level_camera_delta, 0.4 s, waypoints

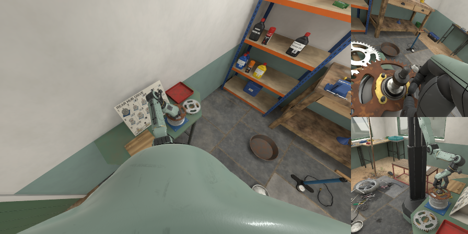R -15 831 537, 4 99 13, 96 0 -29, 0, tips 22 42 129, 24 69 131, 8 53 83, -13 49 74. Base. Head -3 58. Camera 973, 0 85 53, 100 0 0

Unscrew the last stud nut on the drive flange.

R503501501501433499499t501509496i502492496m500501496r500501496 B500500500
